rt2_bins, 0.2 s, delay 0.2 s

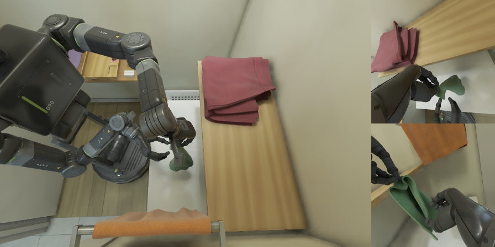R 498 -21 258, 85 31 -42, 36 -93 5, 30, tips 15 24 124, 21 69 125, 4 69 125, -13 70 122, -28 72 110. L 556 -16 382, -20 -18 -96, -70 -66 27, 0, tips 15 -45 123, 26 -57 126, 5 -46 121, -10 -43 56, -22 -42 51. Base. Camera 617 -182 987, -10 38 -92, 95 31 3

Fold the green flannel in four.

0 134 130 120 128 128 128 174 128 128 128 128 128 128 128 128 128 128 128 128 128 128 128 128 128 128 128 128 128 255 128 128 128 128 128 128 128 128 128 128 128 128 128 128 128 128 128 128
